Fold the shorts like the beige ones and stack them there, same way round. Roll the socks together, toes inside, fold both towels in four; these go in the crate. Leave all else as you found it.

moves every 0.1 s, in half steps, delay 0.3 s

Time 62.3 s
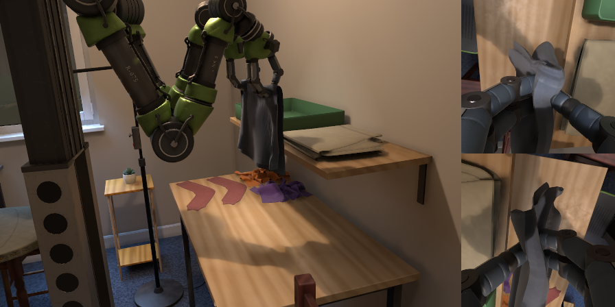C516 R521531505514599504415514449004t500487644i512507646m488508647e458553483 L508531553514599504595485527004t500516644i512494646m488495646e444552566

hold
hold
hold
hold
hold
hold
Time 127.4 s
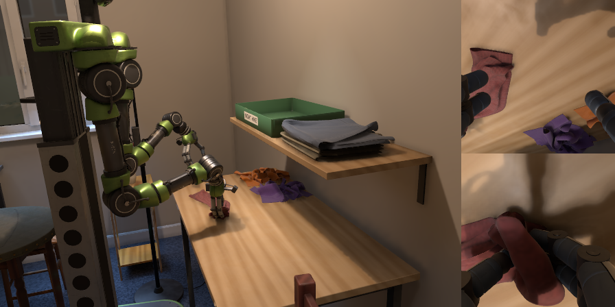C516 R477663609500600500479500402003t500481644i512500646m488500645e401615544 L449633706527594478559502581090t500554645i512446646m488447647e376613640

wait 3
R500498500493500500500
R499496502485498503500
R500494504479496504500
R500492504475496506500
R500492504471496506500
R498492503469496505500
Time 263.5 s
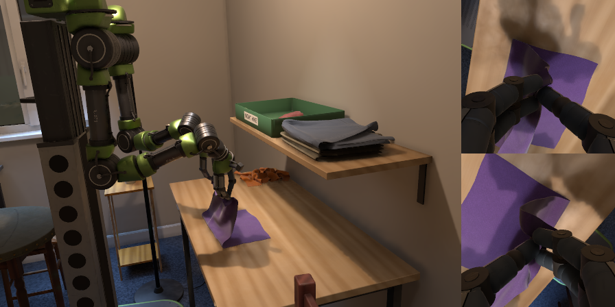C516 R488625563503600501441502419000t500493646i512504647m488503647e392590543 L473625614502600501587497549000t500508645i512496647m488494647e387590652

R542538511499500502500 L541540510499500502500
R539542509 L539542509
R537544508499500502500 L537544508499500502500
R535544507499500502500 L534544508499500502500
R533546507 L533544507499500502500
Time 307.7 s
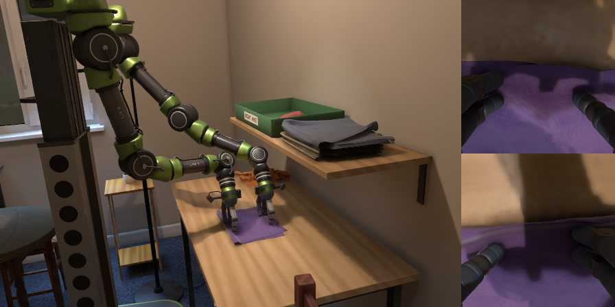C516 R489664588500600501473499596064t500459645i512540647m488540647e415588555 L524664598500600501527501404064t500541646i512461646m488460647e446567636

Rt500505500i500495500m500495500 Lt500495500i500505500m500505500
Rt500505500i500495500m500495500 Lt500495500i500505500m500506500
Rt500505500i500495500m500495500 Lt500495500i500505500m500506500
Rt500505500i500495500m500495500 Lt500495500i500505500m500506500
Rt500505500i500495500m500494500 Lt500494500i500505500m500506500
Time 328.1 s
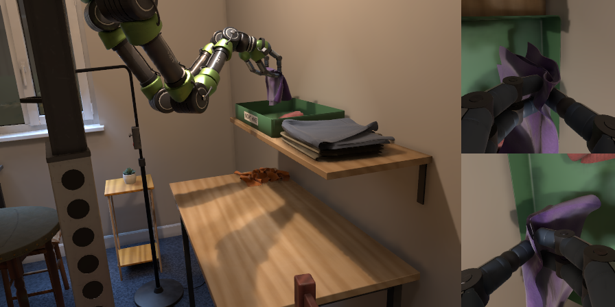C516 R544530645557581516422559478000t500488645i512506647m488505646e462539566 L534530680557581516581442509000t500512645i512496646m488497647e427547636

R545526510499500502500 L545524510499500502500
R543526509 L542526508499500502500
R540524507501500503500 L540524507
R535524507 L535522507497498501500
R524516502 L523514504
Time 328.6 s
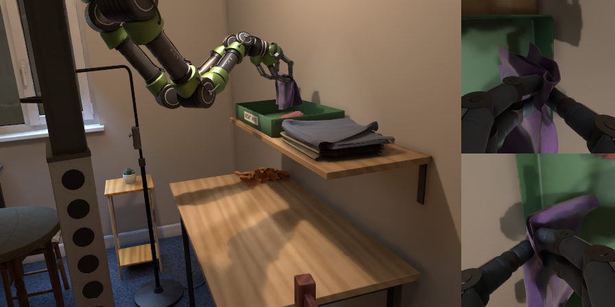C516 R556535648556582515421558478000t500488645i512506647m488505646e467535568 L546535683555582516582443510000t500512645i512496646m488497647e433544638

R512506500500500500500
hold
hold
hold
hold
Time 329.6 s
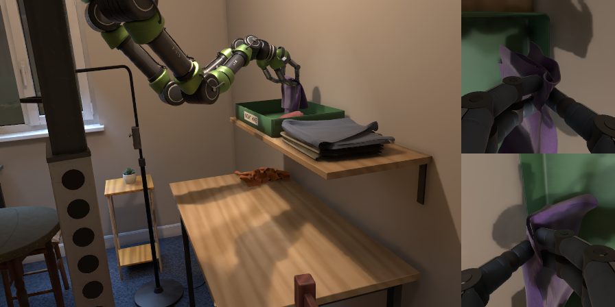C516 R561539649555582515421557478000t500488645i512506647m488505646e471532569 L551539685555582515582444511000t500512645i512496646m488497647e437541639

hold
hold
hold
hold
hold
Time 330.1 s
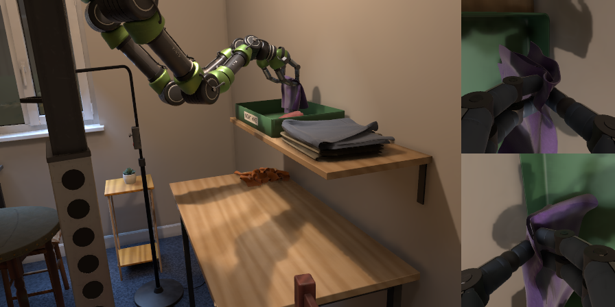C516 R561539649555582515421557478000t500488645i512506647m488505646e471532569 L551539685555582515582444511000t500512645i512496646m488497647e437541639

hold
hold
hold
R508500498 L507502500
R518504501 L517506503
R524510502 L523510504
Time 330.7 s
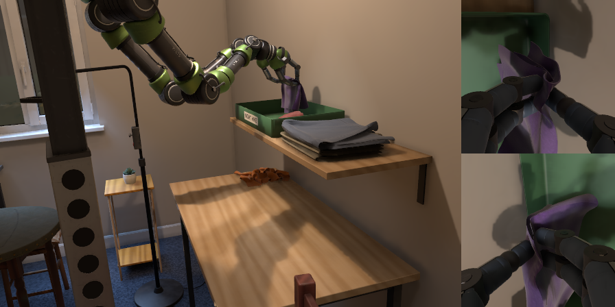C516 R562539649555582515421557478000t500488645i512506647m488505646e471532569 L551539685555582515582444511000t500512645i512496646m488497647e437541639

R523514504 L523512504
R517518503 L518518501
R510520499 L509520501
R496526495 L498524496
R488528493 L487528495
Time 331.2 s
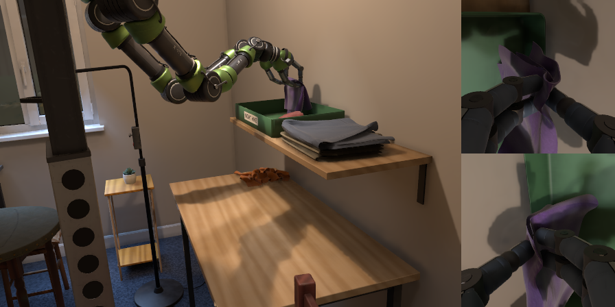C516 R566541651555582515421557478000t500488645i512506647m488505646e473531570 L555541686555582515582444511000t500512645i512496646m488497647e439539640

R480530491 L480530491
R478528490 L477528491
R476526490 L476524490
R476522490 L475522492
R476518490 L475518492
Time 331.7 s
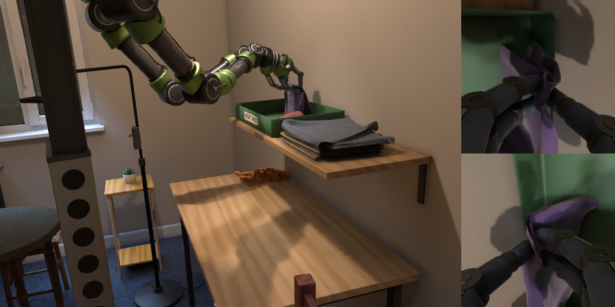C516 R564547650555582515421557478000t500488645i512506647m488505646e472532569 L554547686555582515582444511000t500512645i512496646m488497647e437541639

R474516489 L473516491
R474512489 L476512490
R476510490 L476510490
R483506493
hold
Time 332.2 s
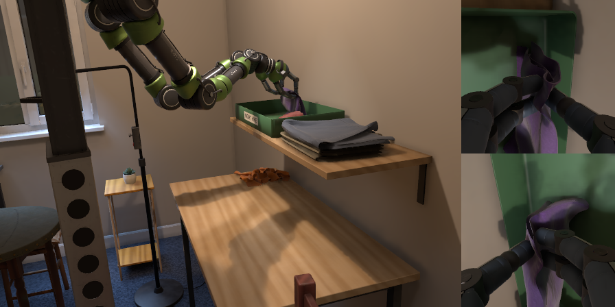C516 R559552649555582515421557478000t500488645i512506647m488505646e468536566 L549552684555582515582444511000t500512645i512496646m488497647e432545637

R498500496
hold
hold
L498498496
hold
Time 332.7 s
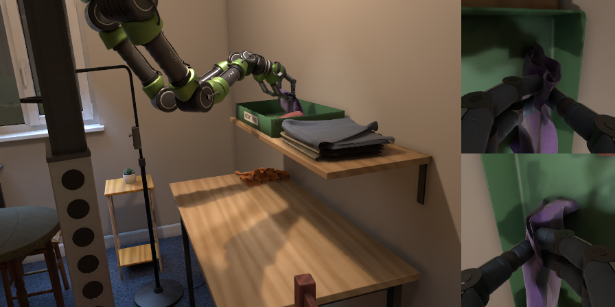C516 R557553648555582515421557478000t500488645i512506647m488505646e466538565 L547553684555582515582444511000t500512645i512496646m488497647e429547636

hold
R496496495 L496496495
hold
hold
hold
hold
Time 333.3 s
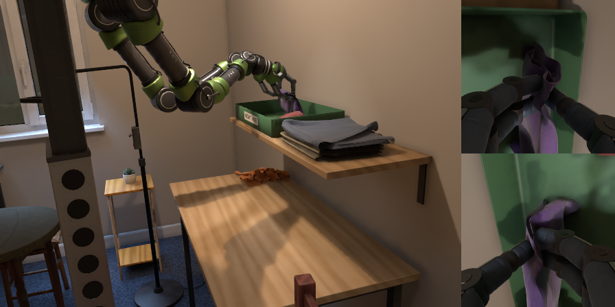C516 R557553648555582515421557478000t500488645i512506647m488505646e466538565 L547553684555582515582444511000t500512645i512496646m488497647e429547636

R501488498 L501488498
R505478499501500498500 L504476500501500498500
R510468499502500497500 L509468501502500497500
R513466501500500496500 L512466500502500497500
R518466501501500494500 L515466502503500495500
R520468502 L519468504
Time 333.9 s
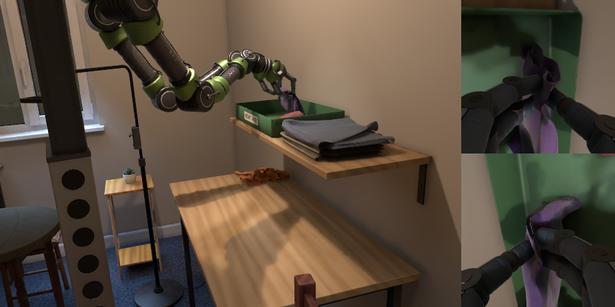C516 R557551648555582515421557478000t500488645i512506647m488505646e467538565 L547551684555582515582443511000t500512645i512496646m488497647e430546636

R522476501503500495500 L523476504501500494500
R526482503501500494500 L527482504501500494500
R534488506501500494500 L533486507501500494500
R541490510501500494500 L539490509501500494500
R545494510501500494500 L543494509501500494500
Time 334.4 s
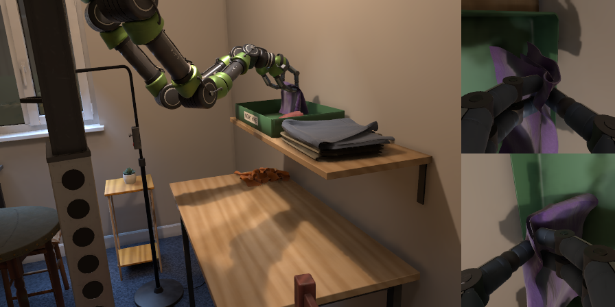C516 R562545649558580516423560478000t500488645i512506647m488505646e469535567 L551545685558580516580440510000t500512645i512496646m488497647e433544637

R543496509501500494500 L543498509502500492500
R534508506503500495500 L535508507
R523518504 L523518504
R507528500 L507526500
R496530495 L493528496
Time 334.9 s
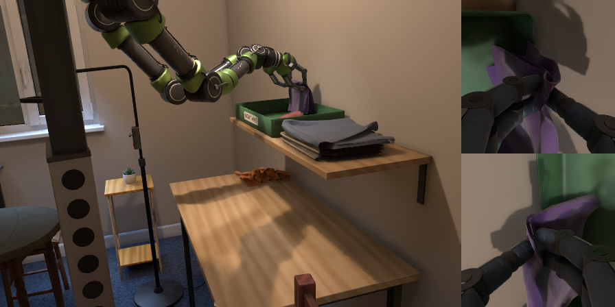C516 R571544652561577517426563479000t500488645i512506647m488505646e473531570 L561544688561577517577437510000t500512645i512496646m488497647e438540639

R478528490 L477526491
R466522487 L466522487
R460516486 L461518487
R461514487 L463514488
R466514487 L465512489
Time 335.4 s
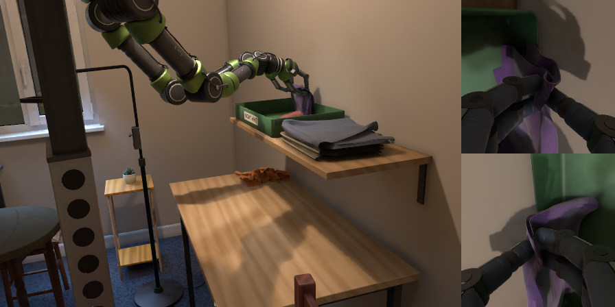C516 R571550652562577517426564479000t500488645i512506647m488505646e473531569 L561550688562576517576436509000t500512645i512496646m488497647e438540639

R469512489 L469512489
R474510489 L471510490
R476508490 L476510490
R483506493 L483504493
R490502494
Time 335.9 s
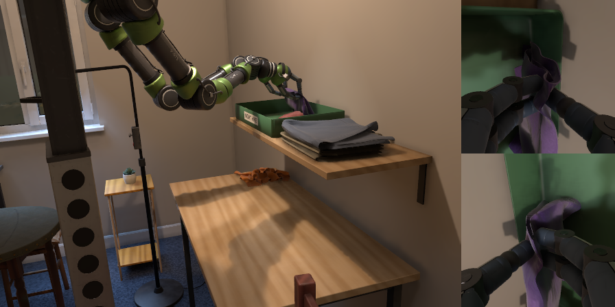C516 R564553650562576518427565479000t500488645i512506647m488505646e468536566 L554553685562576517576436509000t500512645i512496646m488497647e431545637

hold
hold
hold
hold
hold
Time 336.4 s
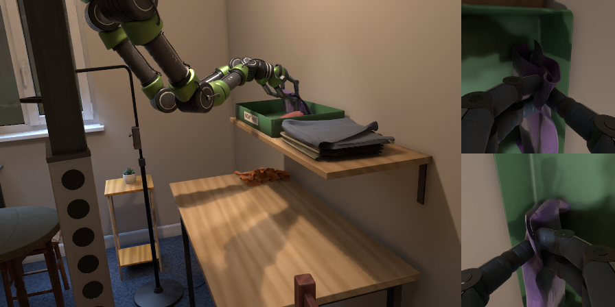C516 R561554649562576517426565479000t500488645i512506647m488505646e466538564 L551554685562576517576436509000t500512645i512496646m488497647e429547635

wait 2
L498498499
R494496494 L495496497
R485490494 L487490495
R477488491 L476486490
R469486489 L469484489
R466488487 L463490488
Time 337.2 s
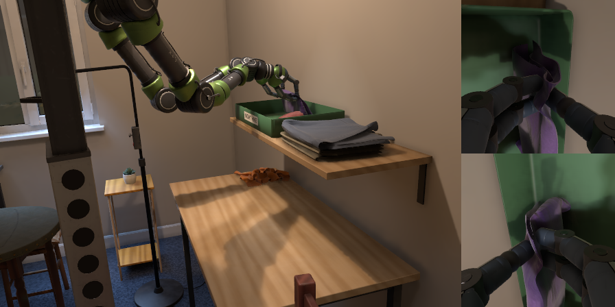C516 R561554649562576517426564479000t500488645i512506647m488505646e466539564 L551554685562576517576436509000t500512645i512496646m488497647e429547635

R461492487 L461494487
R460498486 L460500486
R460508486499500502500 L460506486501500503500
R460516486498500503500 L461512487
R463518488498500503500 L463520488500500504500
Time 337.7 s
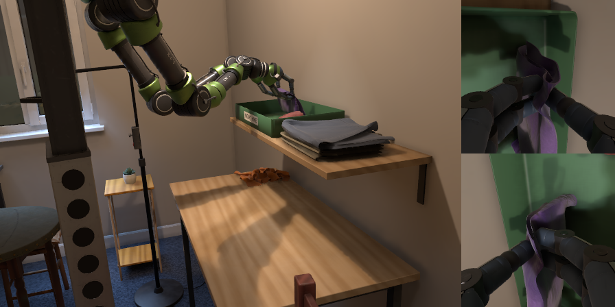C516 R555552648562576518426565479000t500488645i512506647m488505646e463541562 L545552683562576517576436509000t500512645i512496646m488497647e424550634

R466522487499500506500 L467522490497500505500
R472524488498500508500 L471524490498500508500
R477526491498500508500 L476524490498500508500
R482526492498500508500 L480526491498500508500
R485520494499500506500 L485520494499500506500
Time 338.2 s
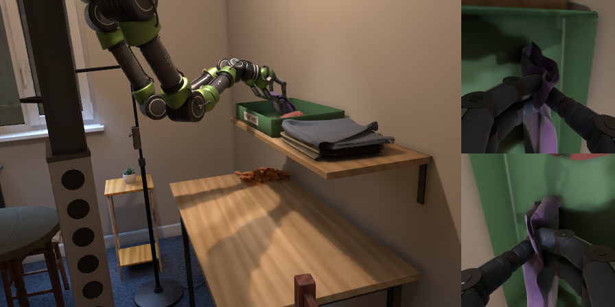C516 R547555645560578517425563479000t500488645i512506647m488505646e459545559 L537556681560578517578438510000t500512645i512496646m488497647e418553631

R491510495
hold
hold
hold
R495506497 L495506497
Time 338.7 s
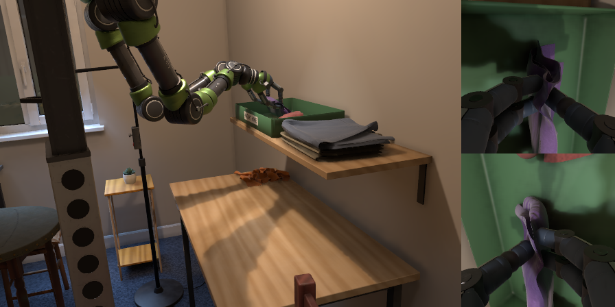C516 R543561644556581516422558478000t500488645i512506647m488505646e457546557 L533561680557581516581442510000t500512645i512496646m488497647e415554630

R490514494501500498500 L490514494501500498500
R488524493500500496500 L487524495500500496500
R488528493501500494500 L487528495
R491532495 L491530495500500496500
R496534495 L496532495
R499532497 L499532497
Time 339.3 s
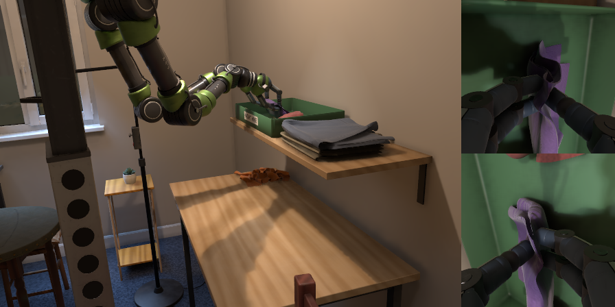C516 R542563644557580516423559478000t500488645i512506647m488505646e456547556 L532564679557580516580441510000t500512645i512496646m488497647e414555629

R502526497 L501526498
R502518497 L501516498
hold
hold
R498498496
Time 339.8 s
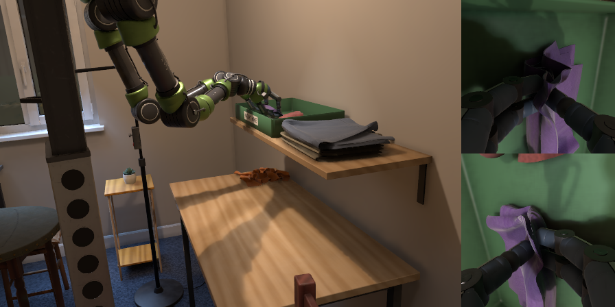C516 R542570644558580516424561478000t500488645i512506647m488505646e455548555 L532570679558580516579440510000t500512645i512496646m488497647e411556627

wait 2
R499496497500500504500t500512495i500490495m500491496 L499496497500500504500t500487494i500508496m500510495
R499494497498500508500t500501498i500502498m500503499 L498494499498500508500t500497497i500496499m500497498
R499492497498500511500t500489500i500515499m500516500 L499492497498500511500t500510500i500483501m500483500
R498492496497500512500t500485501i500519500m500520500 L497490498497500512500t500515501i500480501m500478500
R495490497497500512500t500485502i500518501m500518501 L494490494497500512500t500515502i500482501m500480501
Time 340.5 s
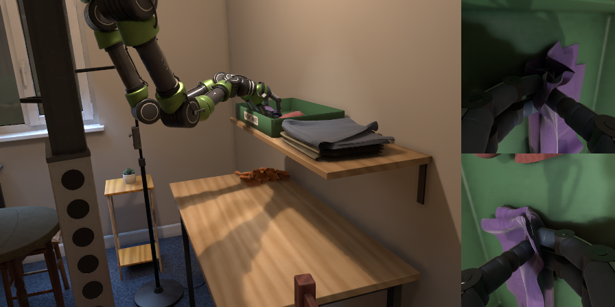C516 R541571644558580516423560478000t500488645i512506647m488505646e455548555 L531571679558580516579440510000t500512645i512496646m488497647e411556627

R492488498497500510500t500492501i500510501m500510501 L491490495497500510500i500490500m500489500
R490490497498500508500t500497500m500503500 L491490495498500508500t500503500i500496500m500496500
R489490496i500501500 L491490495
R490492494500500504500 L491490495500500504500
R491492495 L491492495
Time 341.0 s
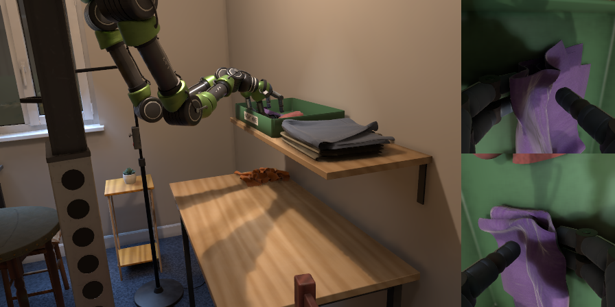C516 R541570643551585514419553477034t500474646i512525647m488525647e457547556 L531569679551585514584447511034t500526646i512475647m488475647e414555629

R491492495498500503500 L491492495500500504500
R491492495 L491492495
R491490495498500503500 L493490496498500503500
R493492496 L491492495
R493492496501500503500 L493492496499500502500
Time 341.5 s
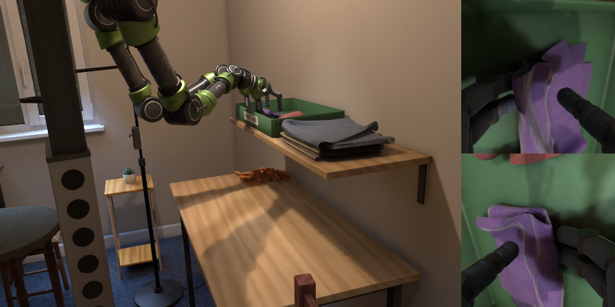C516 R539568643548586514417550476036t500473646i512526647m488525647e457547557 L529568679548586514586450512035t500527646i512474647m488474647e414554629

R493494496 L493494496
hold
hold
hold
hold
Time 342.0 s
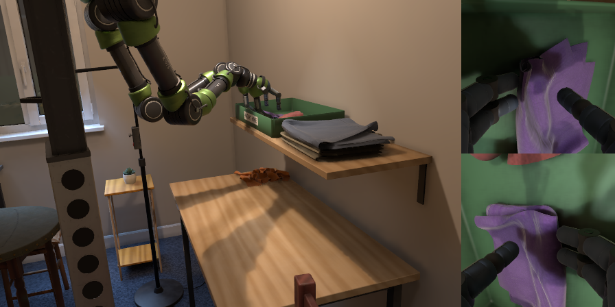C516 R538567643547587513416548476036t500473646i512526647m488525647e457547557 L528567678547587513587452512035t500527646i512474647m488474647e414554629

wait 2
R493488496499500502500 L491488495501500503500
R488478493 L485476494
R482466492499500502500 L482464492500500504500
R480460491499500502500 L481460493
R482454492 L483454493
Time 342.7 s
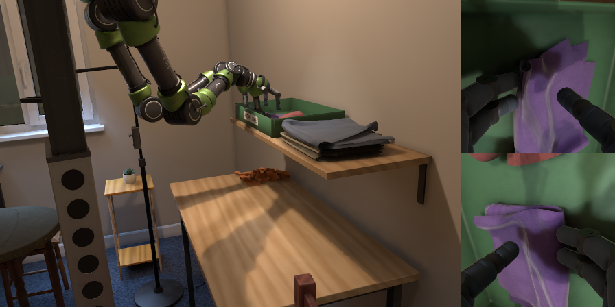C516 R537566642546588513416548476036t500473646i512526647m488525647e456547557 L527566678546588513587452512035t500527646i512474647m488474647e414554629

R485450494 L485452494500500500500
R487450495 L487450495499500497500
R489450496501500498500 L489450496
R490454497 L491454495
R493460496 L494460494501500498500
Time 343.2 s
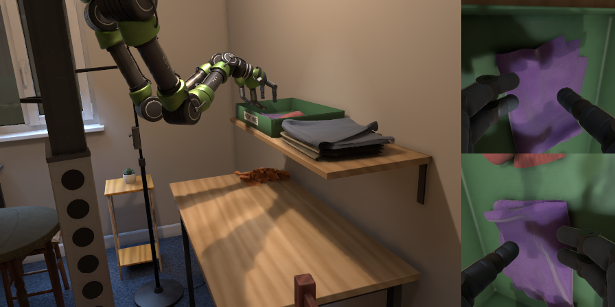C516 R534557641545588513415547475036t500473646i512526647m488525647e456546558 L524557677545588513588454512035t500527646i512474647m488474647e415554630

R498474496501500498500 L498474496
hold
R499496497 L499494497
hold
hold
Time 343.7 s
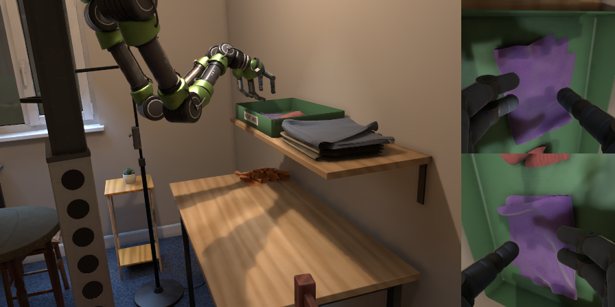C516 R532549641546588513416548476036t500473646i512526647m488525647e456545559 L522549677546588513587452512035t500527646i512474647m488474647e417553631

R475498495500504500500 L478498501500502500500
R452496495499508502500 L458496505499504502500
R427494494499510502500 L438496510496504502500
R414494496501512503500 L427494513496506502500
R405496496501512503500 L419496515496506502500
R401498495500514504500 L417498516496508502500
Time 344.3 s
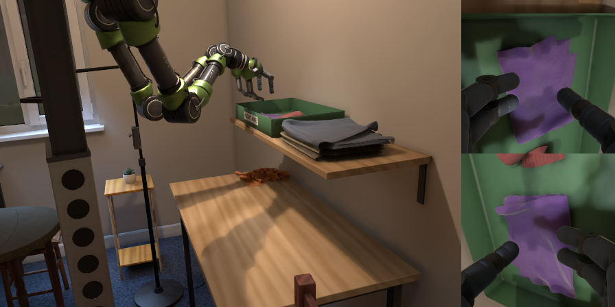C516 R530549641546588512415548477036t500473646i512526647m488525647e455546559 L520549677546588512587452512035t500527646i512474647m488474647e415554631

R398506496498514503500 L414504517496506502500
R399512494498514503500 L417510516496506502500
R404520495498514503500 L419520515496506502500
R408524495500512504500 L426526512496506502500
R420528495501512503500 L433528512496506502500
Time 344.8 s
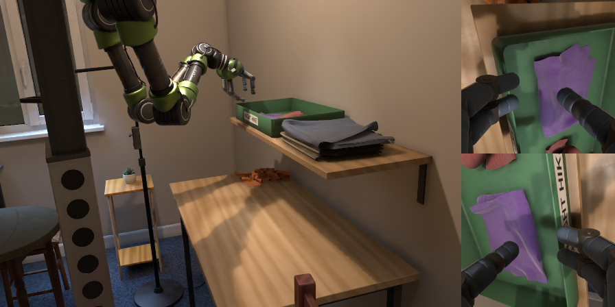C516 R510548640545589508412546485036t500473646i512526647m488525647e447547560 L503548681545589508588454509035t500527646i512474647m488474647e407556630

R431528495501510503500 L444528509498506503500
R456520495 L463518504
R479510497
hold
hold
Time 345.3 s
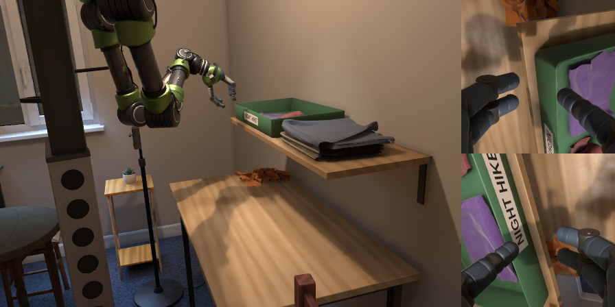C516 R491554640544590504411544493036t500473646i512526647m488525647e440548559 L488554684544590503589455506035t500527646i512474647m488474647e398558627

L499498497
hold
B503503505
B511512518
B522523535
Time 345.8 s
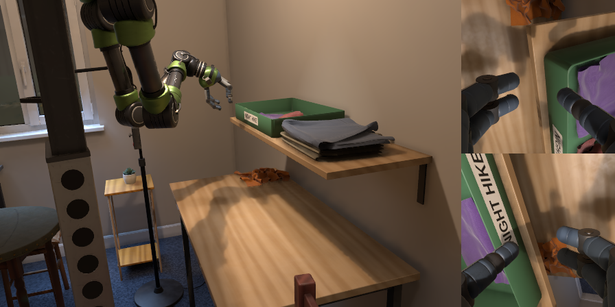C516 R488555640544590503410544494036t500473646i512526647m488525647e439549559 L485555685544590503590456506035t500527646i512474647m488474647e397559626

L501504510 B531533549
B534537555
B532536552
B525528541
B515516524
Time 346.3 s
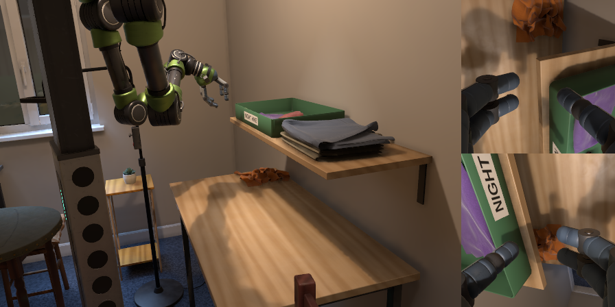C516 R483555657543590508411544486036t500473646i512526647m488525647e442548574 L476554701543590508589456513035t500527646i512474647m488474647e394559638

hold
hold
hold
hold
hold
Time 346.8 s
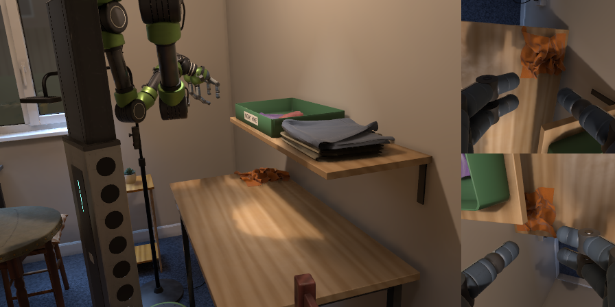C516 R474556688542590511414544475036t500473646i512526647m488525647e443549596 L461556732542590512586456525035t500527646i512474647m488474647e388559653

R499504518
hold
hold
hold
hold
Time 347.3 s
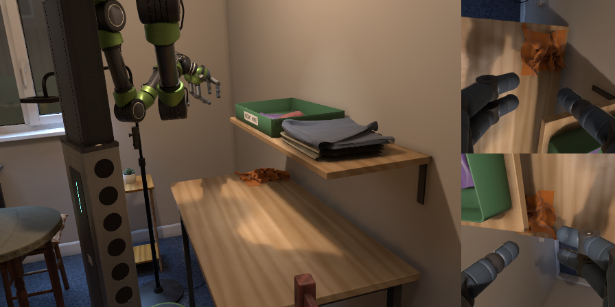C516 R475555685542590512414544475036t500473646i512526647m488525647e443548596 L462555729542590512587456525035t500527646i512474647m488474647e388558653

hold
hold
hold
R500506500 L500506500
R499512495e500514500 L499512495e500514500
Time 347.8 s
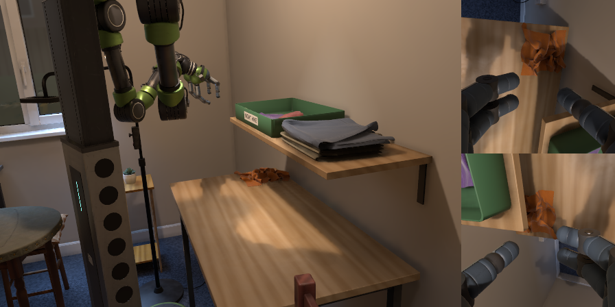C516 R474555684542590512414544475036t500473646i512526647m488525647e443549596 L462555728542590512587456524035t500527646i512474647m488474647e388559653

R498524492e500528500 L500524493e500528500
R500536493e501542503 L500534493e502542504
R500548496e501548503 L500546496e501548503
R501558498e500552500 L499558497e498552499
R500562500e501554498 L498562499e498554496
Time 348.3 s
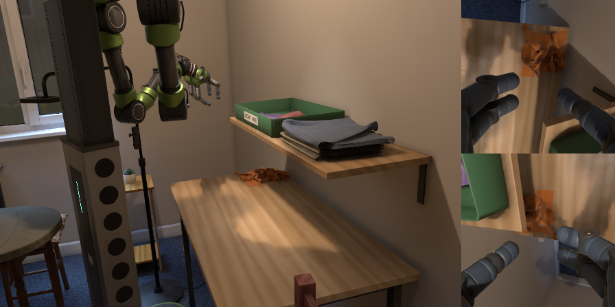C516 R474557685542590512414544475036t500473646i512526647m488525647e443551595 L462558729542590512586456525035t500527646i512474647m488474647e388560653

R499562497e501554498 L498562499e498554496
R498556496e501554498 L499556497e500552500
R499548495e500552500 L500550496e502552501
R500548496e501550503 L500548496e501552503
R499550497e501552503 L500550496e502552501
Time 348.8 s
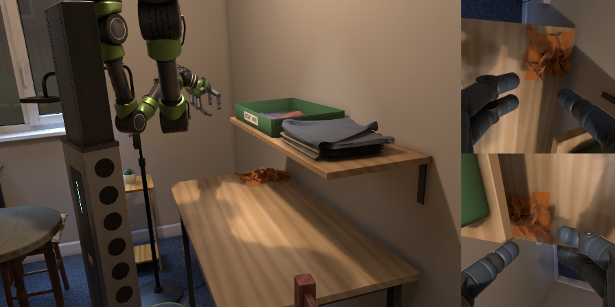C516 R474570685542590512414544475036t500473646i512526647m488525647e443562595 L462570729542590512586456525035t500527646i512474647m488474647e388571652

R499550497e501552503 L499550497e501552503
R499552497e501552503 L499550497e502552501
R499548497e501552503 L499548497e501552503
R499550497e502552501 L499550497e502552501
R499550497e502552501 L500550496e500552500
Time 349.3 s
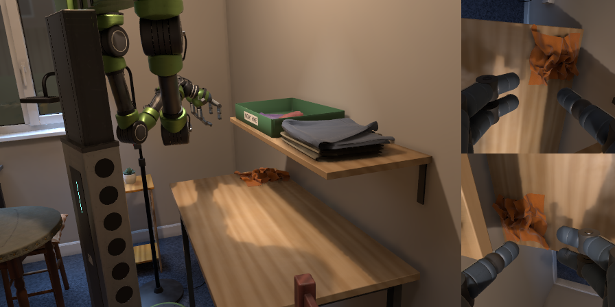C516 R474581685542590512414544475036t500473646i512526647m488525647e443573595 L462581729542590512586456525035t500527646i512474647m488474647e388583652

R500550496e502552501 L500548496e502552501
R500552496e500552500 L499552497e500552500
R499552497e502552501 L499550497e502552501
R499550497e501552503 L499550497e501552503
R499550497e501552503 L499550497e502552501
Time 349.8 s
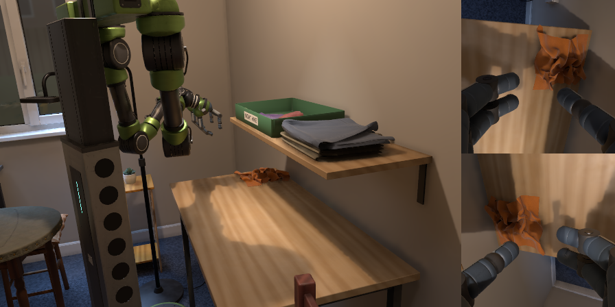C516 R474592685542590512414544475036t500473646i512526647m488525647e443584595 L462592728542590512586456525035t500527646i512474647m488474647e388594652

R499548497e501552503 L499548497e501552503
R499550497e502552501 L499550497e500552500
R499548497e501552503 L499548497e501552503
R499544497e500550504 L499542497e502552504
R499532497e501544505 L499532497e505546507
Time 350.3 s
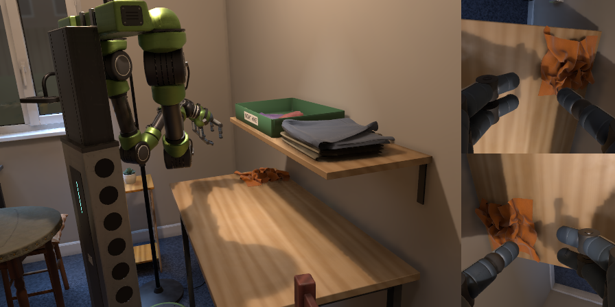C516 R474604685542590512414544475036t500473646i512526647m488525647e443596595 L462604729542590512586456525035t500527646i512474647m488474647e388605652

R501520498e500528504 L499520497e503530506
hold
hold
hold
R507522500499500502500t500503500i500496500m500497500 L505512503499500502500t500497500i500503500m500503500
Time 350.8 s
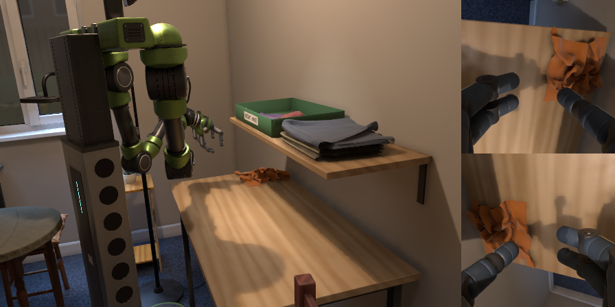C516 R474612685542590512414544475036t500473646i512526647m488525647e443606596 L462612729542590512587456525035t500527646i512474647m488474647e388616653

R515542506500502504500t500503499i500498499m500498499 L513526510500500504500t500496499
R525562512499502506500t500508498i500494499m500494499 L520540517498500508500t500498500m500502500
R532570516499504509500t500502500i500498500m500499500 L526546520498500508500t500494498i500504499m500504499
R540576519499504509500t500506498i500495499m500495499 L529550522497500510500t500500501i500501500m500501500
R545578522500504512500t500500501i500499500m500499500 L534552522498500511500t500501500m500499500
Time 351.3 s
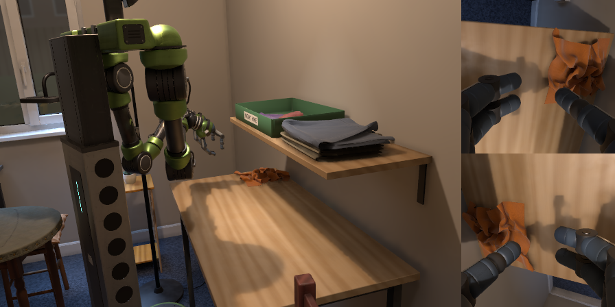C516 R476617686541590512413543476031t500475645i512523646m488523646e444606595 L463615730541591512587458525031t500524645i512476647m488477647e389616654

R551578523500504512500t500498501i500501501m500501501 L538552522498500511500i500499501m500499501
R556578523500504512500i500502501 L541552521498500511500i500499500m500499500
R563574523499504513500 L546550520497500512500
R567570525497504517500i500501500 L549548519495500516500
R573562526496504519500 L554544518495500516500
